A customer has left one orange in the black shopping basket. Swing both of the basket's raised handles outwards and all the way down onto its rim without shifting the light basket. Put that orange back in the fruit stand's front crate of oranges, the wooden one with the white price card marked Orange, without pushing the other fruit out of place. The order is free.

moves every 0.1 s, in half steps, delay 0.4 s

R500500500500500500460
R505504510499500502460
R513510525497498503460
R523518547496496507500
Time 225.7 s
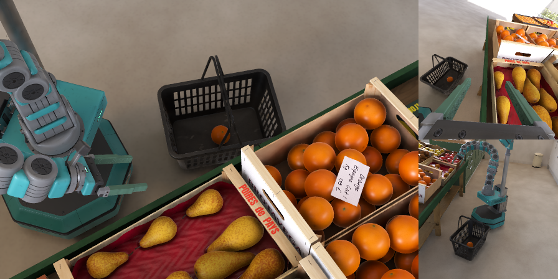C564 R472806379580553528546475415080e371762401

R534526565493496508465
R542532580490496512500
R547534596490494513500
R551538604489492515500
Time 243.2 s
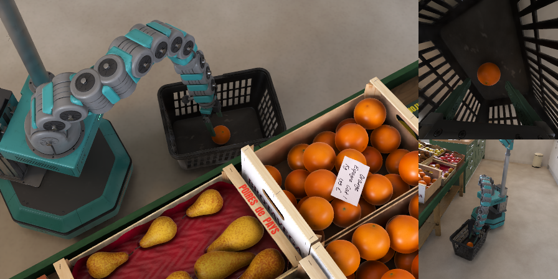C564 R523985497526595482527510596080e487859507

R510538495
R510530495
R510528495
R508530494
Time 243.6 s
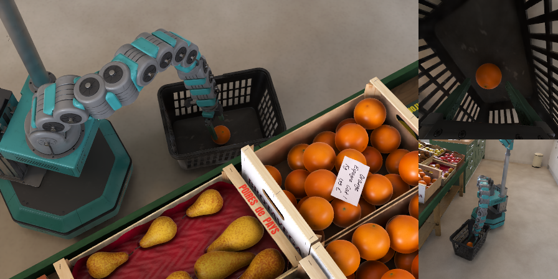C564 R525992496526595482527511596080e490865503

R508526494
R508520496
R505510497
hold
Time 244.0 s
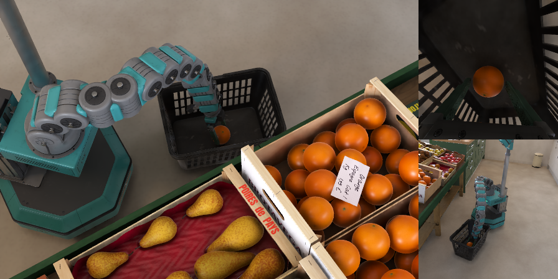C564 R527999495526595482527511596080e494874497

R501498498
R501498498500500500487
hold
hold
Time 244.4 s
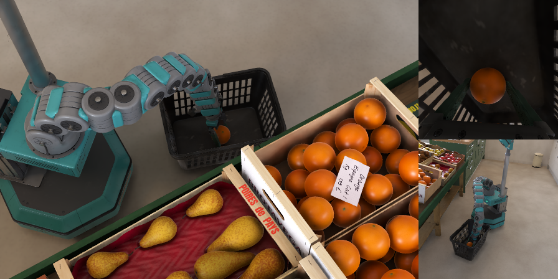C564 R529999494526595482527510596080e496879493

hold
hold
hold
hold
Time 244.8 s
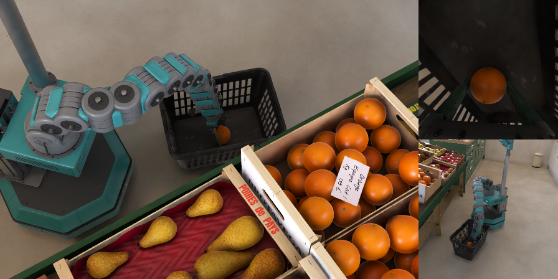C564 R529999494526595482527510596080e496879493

hold
R497480501500500500494
R494458505
R492434506503508497500
R489414507506516494500
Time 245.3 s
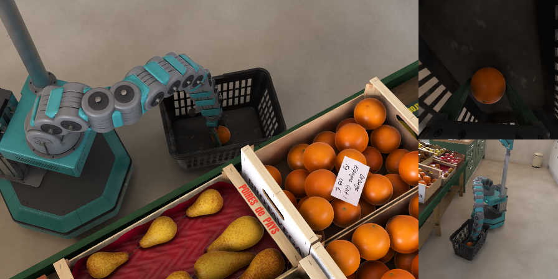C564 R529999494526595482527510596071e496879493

R490396505507524492500
R491386510507530490500
R490378512507532490500
R488370511510534488500
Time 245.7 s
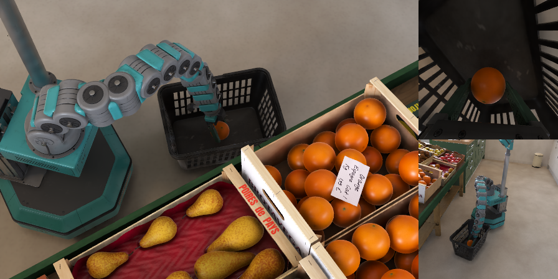C564 R527993495527595483531508595071e493870498

R487368502510538488500
R490368497512538487500
R497368491512536487500
R500368481512536487500
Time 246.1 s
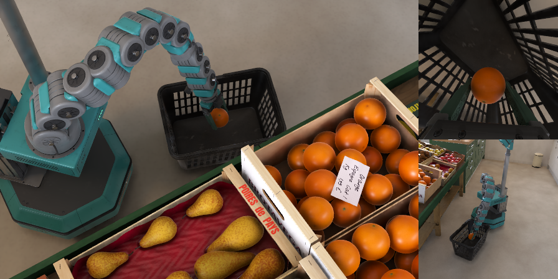C564 R525964496532593483555497584070e481841511

R504370472514536488500e469392459
R507372464514536488500e469396451
R509374459514538488500e466402448
R512374455515536486500e462410446
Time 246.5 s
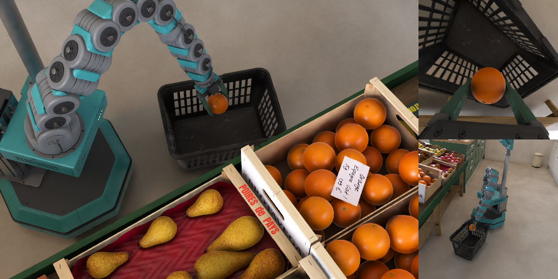C564 R524935494536592483575482564070e472815508

R515376452515536486500e460414446
R513374452515536486500e458418445
R515374450517536484500e455422442
R514376448519538487500e460428441
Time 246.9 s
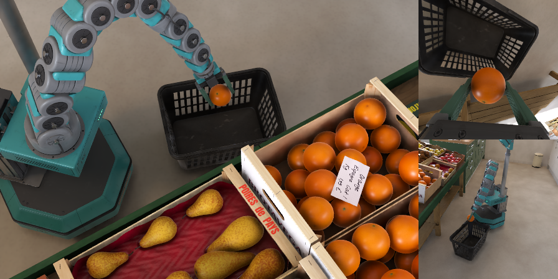C564 R526910487540590484585470542070e466797499

R512378447523540488500e463432436
R513380445524540489500e464436432
R511384443526538489500e467442431
R511390445528538490500e469448432
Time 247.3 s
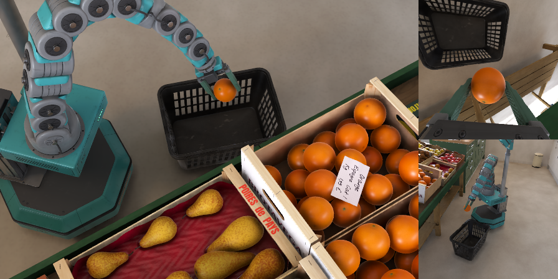C564 R528883476545588484589457513070e457778485

R513396445530538491500e473454433
R510406447532536491500e477460434
R510410449532534491500e477466434
R507414450534534492500
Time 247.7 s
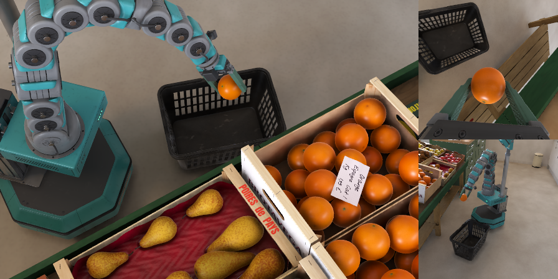C564 R531857464548587488584451477070e448764469

R507422450533534494500
R509424452535534494500
R509428452536532492500
R507432452536530492500
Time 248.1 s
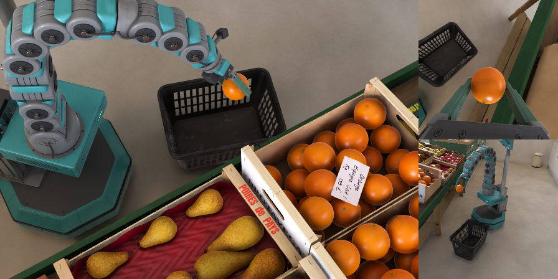C564 R533837453551586497570457444070e442754453

R506430454535532494500
R509428452535532494500
R509430452536530492500
R507430452536530492500
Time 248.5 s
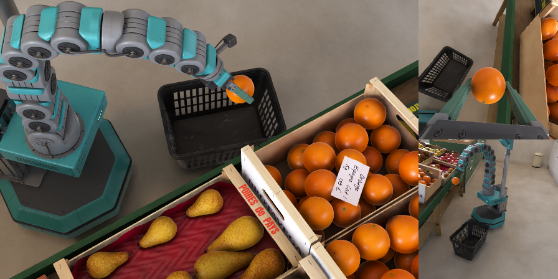C564 R535821443555583507551473418070e437749440

R505436458531526495500
R505448464525522495500
R504460472518516495500
R502470482511510497500
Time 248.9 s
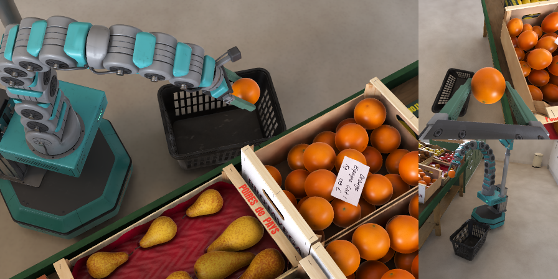C564 R537805432562577515528496404070e434747429

R499484491505506497500
R496494499503502499500
hold
hold
